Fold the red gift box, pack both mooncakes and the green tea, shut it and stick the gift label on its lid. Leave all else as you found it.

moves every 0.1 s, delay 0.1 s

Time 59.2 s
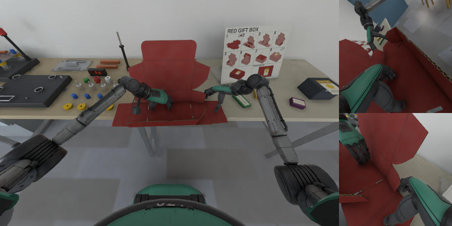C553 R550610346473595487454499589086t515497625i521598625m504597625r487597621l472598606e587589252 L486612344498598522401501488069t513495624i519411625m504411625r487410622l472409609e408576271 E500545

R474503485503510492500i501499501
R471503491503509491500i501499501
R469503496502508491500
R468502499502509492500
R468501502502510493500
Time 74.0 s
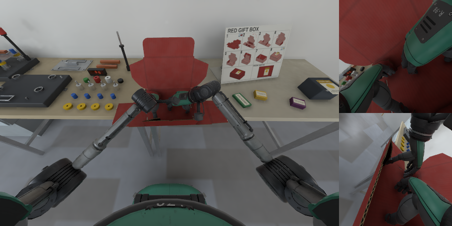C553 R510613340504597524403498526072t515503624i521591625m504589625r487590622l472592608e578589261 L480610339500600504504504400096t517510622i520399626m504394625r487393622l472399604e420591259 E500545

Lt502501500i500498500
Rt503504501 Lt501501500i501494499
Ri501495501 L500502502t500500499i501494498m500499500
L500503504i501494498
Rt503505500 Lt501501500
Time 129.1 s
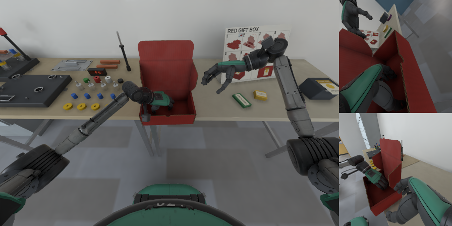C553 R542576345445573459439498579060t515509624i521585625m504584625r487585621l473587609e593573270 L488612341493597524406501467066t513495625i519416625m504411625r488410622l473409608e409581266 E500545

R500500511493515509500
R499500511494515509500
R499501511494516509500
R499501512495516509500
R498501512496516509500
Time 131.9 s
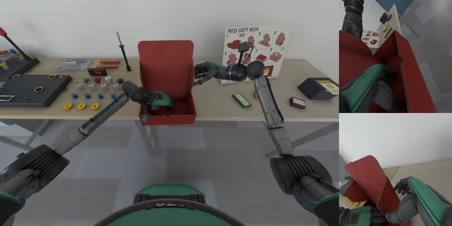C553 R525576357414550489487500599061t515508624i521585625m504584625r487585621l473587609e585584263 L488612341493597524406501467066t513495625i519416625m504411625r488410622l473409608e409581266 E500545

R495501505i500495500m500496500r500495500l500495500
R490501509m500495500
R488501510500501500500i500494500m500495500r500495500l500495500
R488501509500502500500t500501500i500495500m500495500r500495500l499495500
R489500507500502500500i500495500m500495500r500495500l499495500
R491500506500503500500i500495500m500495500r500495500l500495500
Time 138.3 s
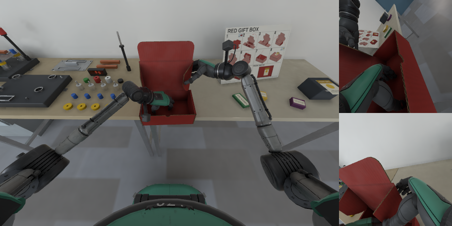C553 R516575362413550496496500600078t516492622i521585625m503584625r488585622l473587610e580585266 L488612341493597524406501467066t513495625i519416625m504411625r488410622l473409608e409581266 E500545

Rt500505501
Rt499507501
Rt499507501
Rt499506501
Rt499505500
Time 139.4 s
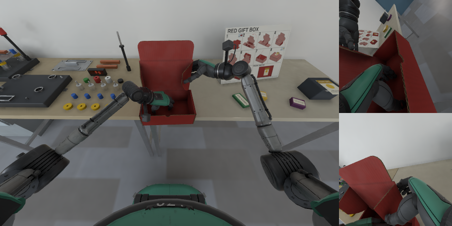C553 R516575362413550496496500600067t515503625i521585625m503584625r488585622l473587610e580585266 L488612341493597524406501467066t513495625i519416625m504411625r488410622l473409608e409581266 E500545

Rt500501500
hold
hold
Rt500501500
Rt501500500
Rt500499500
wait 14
Rt501501499
hold
hold
hold
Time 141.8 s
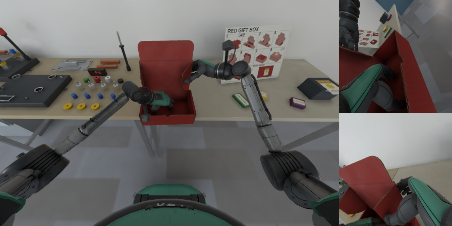C553 R516575362413550496496500600068t515502624i521585625m503584625r488585622l473587610e580585266 L488612341493597524406501467066t513495625i519416625m504411625r488410622l473409608e409581266 E500545

R501501501t500500501
R503501500
R506501499
R507501499
R509501499
R511501499
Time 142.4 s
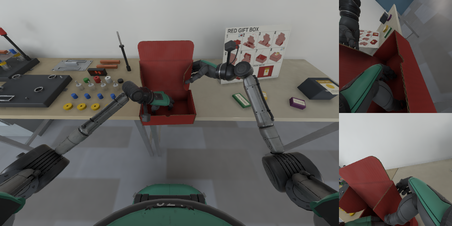C553 R518575361413550496496500600069t515501624i521585625m503584625r488585622l473587610e582585264 L488612341493597524406501467066t513495625i519416625m504411625r488410622l473409608e409581266 E500545

R513501500
R514501501
R518501503
R523502504t500501500 L498509499
R531502506t500502500 L491498497498499501500
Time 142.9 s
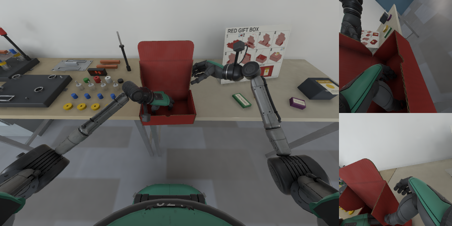C553 R526575361413550496496500600068t515501625i521585625m503584625r488585622l473587610e585584263 L488612341493597524406501467066t513495625i519416625m504411625r488410622l473409608e409581266 E500545

R536501505500500499500t500504500 L484486495498497500500
R531498501501499494500t500504500 L488484496499494499500
R521497494501497488500t500505500 L497491497499491498500t501501499
R516497492502496485500t500504500 L503498498499488498500
R516497492502496484500 L506500499498485497500t500501500
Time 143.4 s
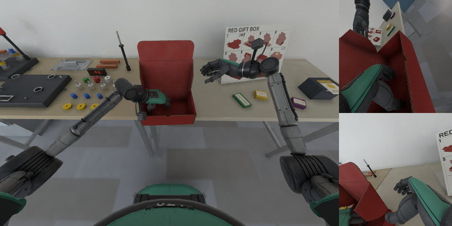C553 R541575361420559495493500600063t516507625i521585625m503584625r488585622l473587610e592580262 L484607338492597521410502457068t515495624i521411625m504411625r488410622l473409608e407581264 E500545

R516497492502496484500 L507501500497483495500e512511494
R515498492502496484500 L508501500497482495500
R515497492502496484500 L508500499498482495500
R515498492502496484500 L508500499498481495500
R515497492502496484500 L507500500498481495500
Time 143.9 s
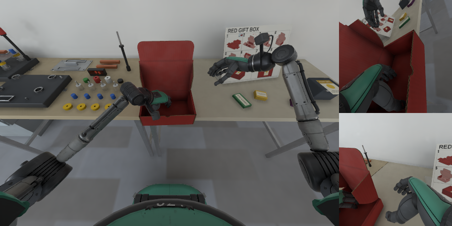C553 R550575357441580493486499599061t516509625i521585625m503584625r488585622l473587610e599573262 L488608338495599515428506431069t515496625i521411625m504411625r488410622l473409608e413586261 E500545

R515498491502496484500 L507501500498481495500
R515498491502497484500 L508501500498481495500
R514498492502497485500 L508501500498481496500
R509498495501498491500 L508501500498481496500
R503500499500499496500 L508501500499481496500
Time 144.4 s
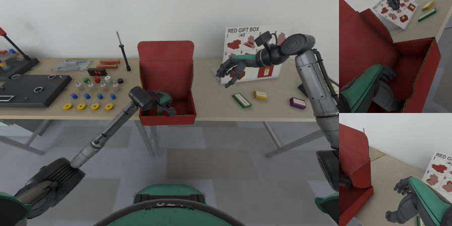C553 R558574352465593493479500598061t516509625i521585625m503584625r488585622l473587610e605568261 L492608338499600510457509410069t515496625i521411625m504411625r488410622l473409608e422591259 E500545

L508501500499482497500
R500500500 L507501501499482498500
L506502505499483499500
L506503510500483500500e515498511
L505503518500485500500e508490522
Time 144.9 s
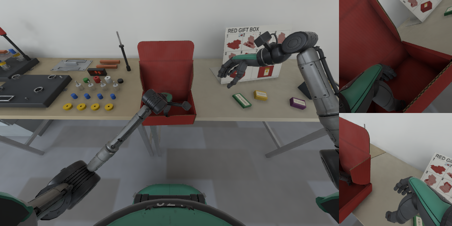C553 R559574352467594492479500598061t516509625i521585625m503584625r488585622l473587610e605567262 L496609339501600508489508401069t515496625i521411625m504411625r488410622l473409608e432593260 E500545

L504503526500487500500e504484529
L501501532500492500500e500479531
L499500536e500480528
L498500540e506482523
L499500541
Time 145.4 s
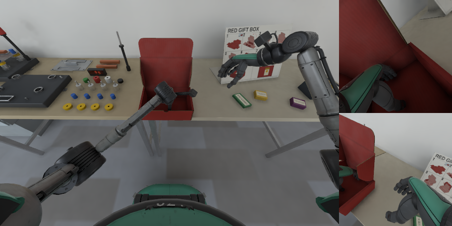C553 R559574352467594493479500598061t516509625i521585625m503584625r488585622l473587610e605567262 L496610355499600508504508400069t515496625i521411625m504411625r488410622l473409608e434584274 E500545

L499499537
L499497527
L500485507
L500470488
L501459476e491497502
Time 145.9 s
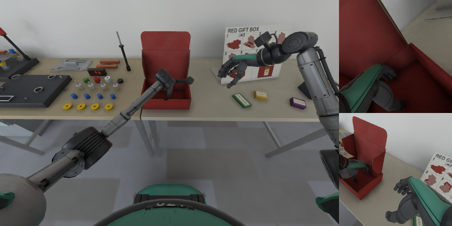C553 R559575352467594492479500598061t516509625i521585625m503584625r488585622l473587610e604567261 L496606367500600508504508400069t515496625i521411625m504411625r488410622l473409608e437579279 E500545

L501454473e486490508
L501452472e483482513
L501456474e486480514
L500472483e493487509
L500489493
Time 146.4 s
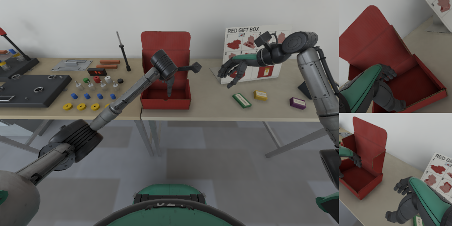C553 R559574352467594492479500598061t516509625i521585625m503584625r488585622l473587610e605567262 L497583354500600510504510401069t515496625i521411625m504411625r488410622l473409608e431573284 E500545

hold
hold
hold
hold
R499499499 L500499499
R499498498 L500499499
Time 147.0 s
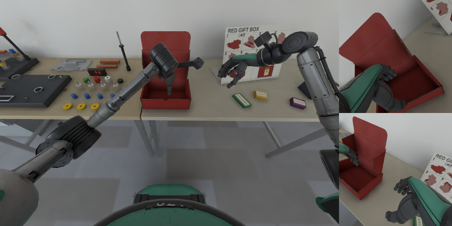C553 R559574352467594492479500598061t516509625i521585625m503584625r488585622l473587610e605567262 L497582353500600509504509400069t515496625i521411625m504411625r488410622l473409608e431572284 E500545

L500499499
hold
hold
R501500499501499500500t499500500i500501500m501501500r500501500l500501500 L496500498
R508502495502493499500t499494500i500506500m501507500r500507500l500505498 L479500492499502500500
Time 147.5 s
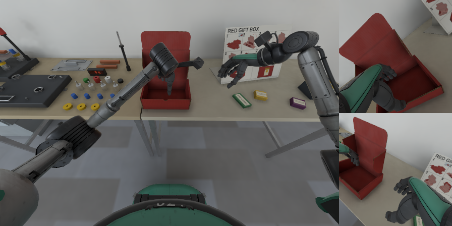C553 R559574352467594493479500598061t515509625i521585625m504585625r488585622l473588610e605567261 L496582353500600509504509400069t515496625i521411625m504411625r488410622l473409608e431573284 E500545

R516505490503487498500i500507500m500507500l500506498 L461499484497503500500
R519506488503484498500t500495500 L451499480496504501500
R520506487503483498500 L450500479496504501500
R520506487504482497500 L450500480496505500500
R521507488504483497500 L450500480496505500500e457496474
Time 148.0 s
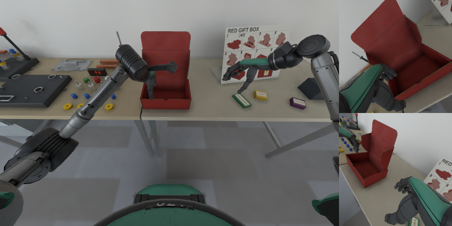C553 R568577346473596490453496588074t515502625i521591625m504591625r488592622l473594608e609566256 L473582343500600503497503400069t515496625i521411625m504411625r488410622l473409608e411575273 E500545

R520506488504483497500 L450500480495504501500e457493472
R520507488503482497500 L450500480495504501500
R520506488504482497500 L450500480496504501500
R519506488504482497500 L450500480496504500500
R519506487504482497500 L450500480495504500500
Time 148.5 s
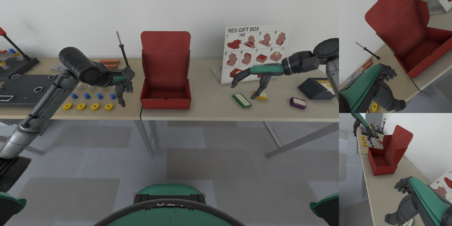C553 R579581340481598490427493568074t515502625i521591625m504591625r488592622l473594608e611565253 L447582332499600496489496401069t515496625i521411625m504411625r488410622l473409608e390570256 E500545

R520506488503482497500 L450500480495504501500
R520506488503482497500 L450500480496504501500
R519506488504482497500 L450500480496504501500
R520506487504482497500 L451500480496504501500e485483460
R520507487504482497500 L454500481496504501500e495498466
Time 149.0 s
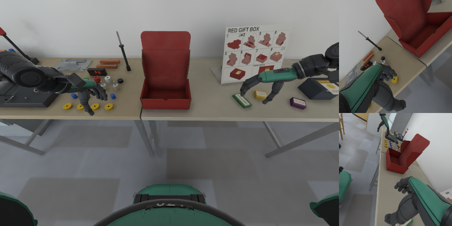C553 R590584333490599492409494541074t515502625i521591625m504591625r488592622l473594608e613563252 L421582321498599489482489402069t515496625i521411625m504411625r488410622l473409608e376558234 E500545

R520507488504483497500 L470500488e500504480
R520507488503483497500 L488500495
R521506488503483497500e507488498 L498500500
R520506488504483497500e510484495
R520506487504483497500e510483494
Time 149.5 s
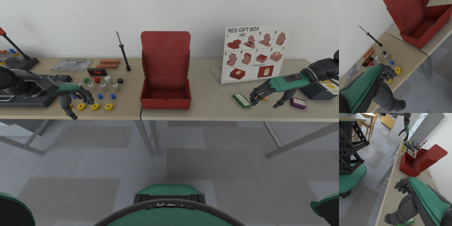C553 R601588327497600497401497510074t515502625i521591625m504591625r488592622l473594608e616558251 L413582318497599487480486403069t515496625i521411625m504411625r488410622l473409608e376560229 E500545

R518506488503485497500e508486495
R512503492502490498500e505491497
hold
hold
hold
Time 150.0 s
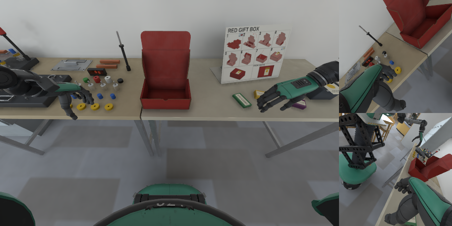C553 R606589324500600500400500495074t515502625i521591625m504591625r488592622l473594608e618554249 L413582318497599487480486403069t515496625i521411625m504411625r488410622l473409608e376559229 E500545

hold
B505501500
B513502499
B522503499
B529504498
B535506498
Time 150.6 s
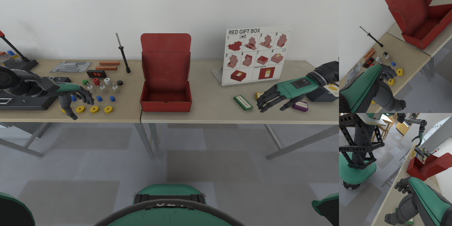C553 R606589324500600500400500495074t515502625i521591625m504591625r488592622l473594608e618554250 L413582318497599487480487403069t515496625i521411625m504411625r488410622l473409608e376560229 E500545

B538506498
B539506498
B536505498
B532505498
B525504499
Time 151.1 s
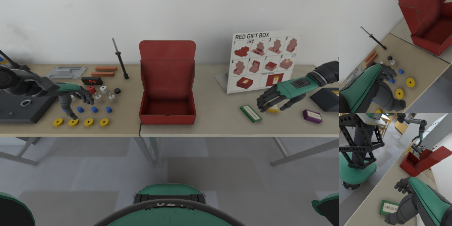C553 R606589323500600499400500495074t515502625i521591625m504591625r488592622l473594608e618554249 L413582318497599486480486403069t515496625i521411625m504411625r488410622l473409608e376559228 E500545

B518503499
hold
hold
hold
hold
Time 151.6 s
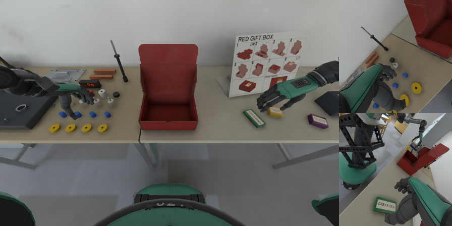C553 R606589324500600500400500495074t515502625i521591625m504591625r488592622l473594608e618554250 L413582318497599487480486403069t515496625i521411625m504411625r488410622l473409608e376559229 E500545

hold
hold
hold
L500499499
hold
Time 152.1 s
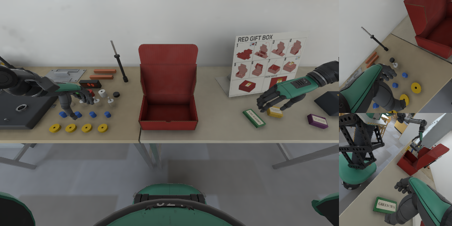C553 R606589324500600500400500495074t515502625i521591625m504591625r488592622l473594608e618554249 L413582318497599487480486403069t515496625i521411625m504411625r488410622l473409608e376559229 E500545

hold
hold
R497505504
R495509506500499500500
R496507505
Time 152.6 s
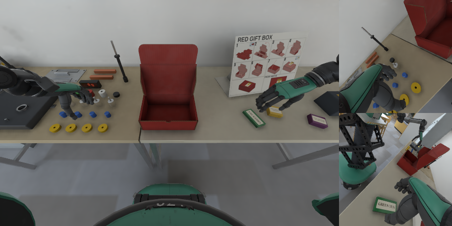C553 R605591325500600500400500495074t515502625i521591625m504591625r488592622l473594608e617555251 L413582318497599487480486403069t515496625i521411625m504411625r488410622l473409608e376560229 E500545

hold
hold
hold
R499520497
R497540494500499500500
R497542494
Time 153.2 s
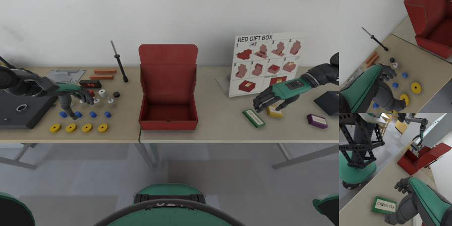C553 R605597325500600500400500494074t515502625i521591625m504591625r488592622l473594608e617558250 L413582318497599487480486403069t515496625i521411625m504411625r488410622l473409608e376560229 E500545

R499531497
R499523499
R499518500
R500512500
R500508500
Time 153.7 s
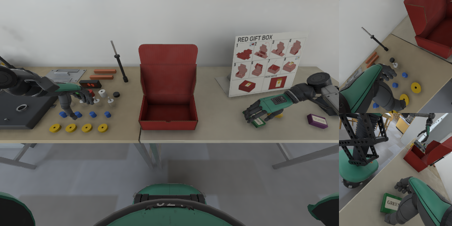C553 R604611324500600499400500493074t515502625i521591625m504591625r488592622l473594608e615562249 L413582318497599487480486403069t515496625i521411625m504411625r488410622l473409608e376560229 E500545

R500504500
hold
hold
R500501500t500502500i500497500m500497500r500497500l500497501
R500502500t500504500i500494500m500495500r500495500l500495502
R500502500t500504500m500495500r500495500l500497501
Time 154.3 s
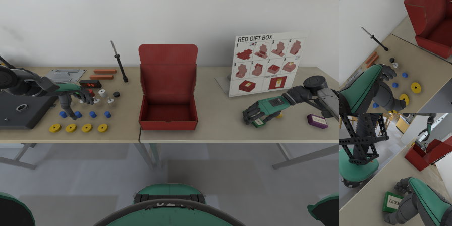C553 R604613324500600500400500493071t515503624i521588625m504589625r488589622l473591609e615562249 L413582318497599487480486403069t515496625i521411625m504411625r488410622l473409608e376560229 E500545

Rt500504500i500495500m500495500r500495500l500494501
Rt500505500i500495500m500495500r500495500l500496500
Ri500495500m500495500r500495500l499499499
Rt500505500i500495500m500495500r500495500l499503498
Rt500505500i500495500m500495500r500495500l499503498
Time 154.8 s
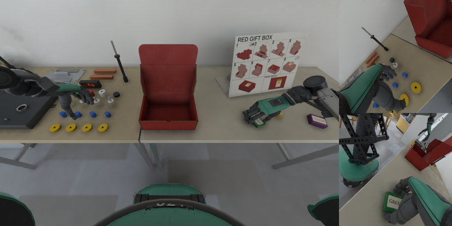C553 R604613324500600500400500493061t515506624i521581625m504583625r488581622l474583611e615562249 L413582318497599487480486403069t515496625i521411625m504411625r488410622l473409608e376560229 E500545

Rt500505500i500495500m500495500r500495500l499504498
Rt500506500i500495500m500495500r500495500l499508498
Rt500506500i500495500m500495500r500495500
Rt500501500i500495500m500495500r500500499
Ri500495500m500495500r500501500
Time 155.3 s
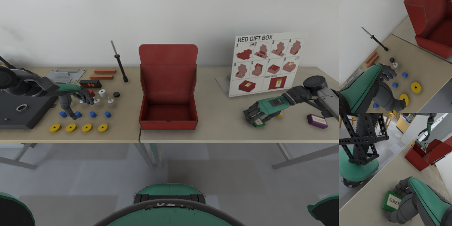C553 R604613324500600500400500493051t515509624i521575625m504575625r488575622l473590609e615562249 L413582318497599487480486403069t515496625i521411625m504411625r488410622l473409608e376560229 E500545

R500500500i500495500m500495500r500502500
R501491500i500495500m500498500
R501477500i500495500m500501500
R501461499i500495500
R500452499t500506500i500499500m500498500
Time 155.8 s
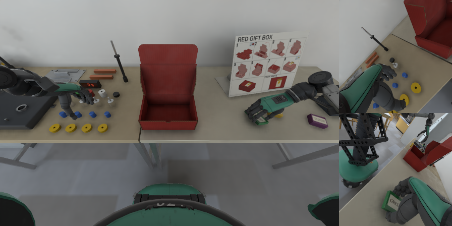C553 R604605324500600500400500493049t515507624i521570626m504573625r488577622l473590609e616559248 L413582318497599487480486403069t515496625i521411625m504411625r488410622l473409608e376559229 E500545

R500453499t501511500i500497499r500499500
R499460500t501515499i500495498m500496499
R492475499500501500500t501512499i500493498
R482489497t501511499i499489498m500496499r500499500e504496494
R469496495500502500500
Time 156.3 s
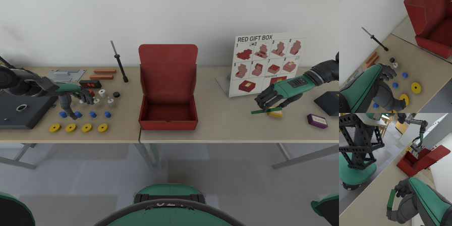C553 R600588323500600500400500494043t515512624i521572626m504568624r488576622l473590609e618555248 L413582318497599487480486403069t515496625i521411625m504411625r488410622l473409608e376559229 E500545

R458497494500503500500r500499500
R450497493500504500500r500499500
R446498493500504500500
R444498494500504501500
R443499494500504501500
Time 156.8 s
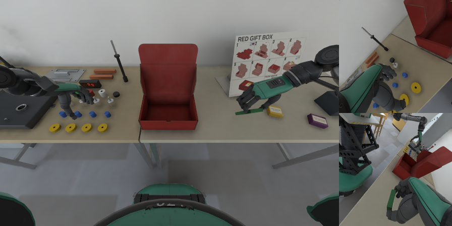C553 R575586320501600500400501500042t515512624i521572626m504566624r488575622l473590609e618557246 L413582318497599487480486403069t515496625i521411625m504411625r488410622l473409608e376559229 E500545

R444498495500505500500r500499500
R444498496500504500500
R444498497501504501500
R444499498501504501500
R445498499500504501500r500499500
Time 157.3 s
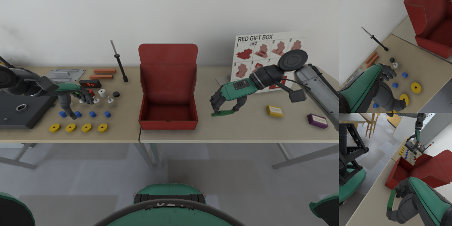C553 R545586317500600500400501508042t515512624i521572626m504566624r488574622l473590609e611565253 L413582318497599487480486403069t515496625i521411625m504411625r488410622l473409608e376559229 E500545

R446498499500504500500
R446498500501504500500
R446498500501504501500
R447499501500504501500
R449500503500504500500r500499500
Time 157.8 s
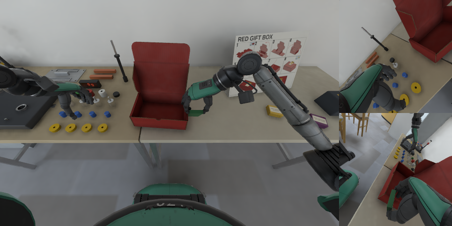C553 R517585317500600499401500515042t515512624i521571626m504566624r488573622l473590609e597571267 L413582318497599487480486403069t515496625i521411625m504411625r488410622l473409608e376559229 E500545

R449501508501503500500
R449502513501503501500
R450503518501504501500
R454503520500504500500
R471502513
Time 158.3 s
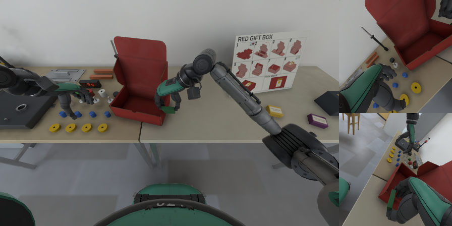C553 R491587325501600499402501521042t515512624i521571626m504566624r488573622l473590609e577572280 L413582318497599487480486403069t515496625i521411625m504411625r488410622l473409608e376559229 E500545

R489501505
R500500501501500501500
hold
R501502500501500501500
R497516502
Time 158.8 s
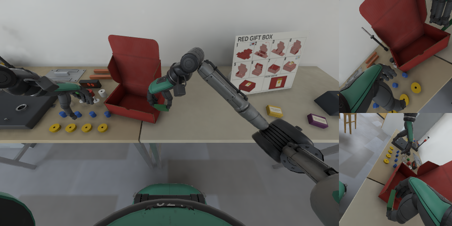C553 R488587326500600500402500522042t515512624i521571626m504566624r488572622l473590609e575572281 L413582318497599487480486403069t515496625i521411625m504411625r488410622l473409608e376559229 E500545

R494531503
R494536503t500511499r500499500
R495534503501500500500t500513499i500492498
R498543503
R499502504500500500500
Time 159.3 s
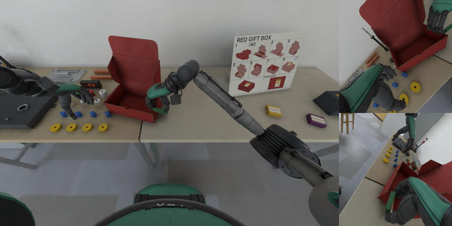C553 R484595329494600504403494522044t516503624i521563620m504562621r488572622l473590609e573576281 L413582319497599487480487403069t515496625i521411625m504411625r488410622l473409608e376560231 E500545

hold
hold
R502500503499500498500
hold
R500501503
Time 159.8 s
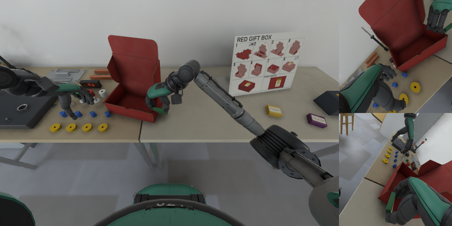C553 R484593328494600502403494522044t514509624i521569624m504566624r488572622l473590609e574576279 L413582318497599487480486403069t515496625i521411625m504411625r488410622l473409608e376559229 E500545

Rt502513499r500499500
R502500499 Lt500497500i500505500m500505500r500505500l500504501
R503494499 Lt500491500i500511500m500510500r500510500l500510501
R507489498 Lt500489500i500513500m500512500r500512500l500512500
R515487496500500499500i500489498r500499500 Lt500490500i500512500m500512500r500512500l499510500
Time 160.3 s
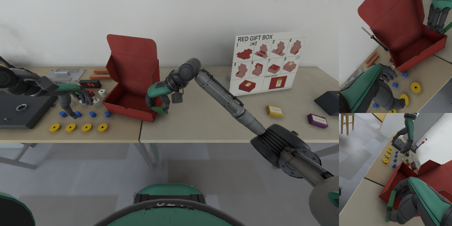C553 R486591328495600502403495522043t515510624i521571625m504566624r488571621l473590609e575575279 L413582318497599487480486403052t515488625i521421625m504420625r488420622l473419610e376559229 E500545

R525491493 Lt500490500i500505500m500505500r500505500l499503500
R533495491 Lt500497500i500503500m500504500r500504500l500504500
R537498491 L507500502501500500500t500497500
R537499492 L523500507502501499500t500497499i500503500r500502500
R537500495 L537500512504502499500t500499500i500501500
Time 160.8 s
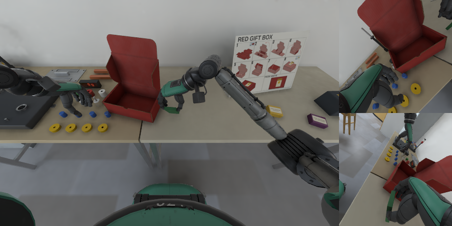C553 R502589324496600502403495522043t515510624i521571625m504566624r488570621l473590609e587574273 L417582319497599488479488403036t515480625i521428625m504428625r488427622l473426609e376558231 E500545

R538500498 L543500514505503499500t500495499i500502500m500501500e503498525
R539500501t503512499r500499500 L544500515505503499500t500499500i500499500e510510529
R540500504 L544500514505503498500e516519530
R541501506 L543501514505503498500t500502500
R542501509 L543501514505502498500t500501500
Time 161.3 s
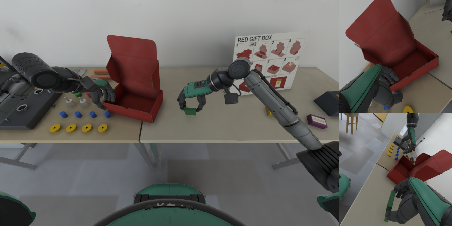C553 R523589325496600502403495522043t516510624i521571626m504566624r488569621l473590609e600571264 L439583327499600496474496403034t515478624i521428625m504429625r488427622l473426609e381564246 E500545

R543500511 L537500512504502498500
R545500514 L521500506
R546500516
R546500518500500500500
R547500519
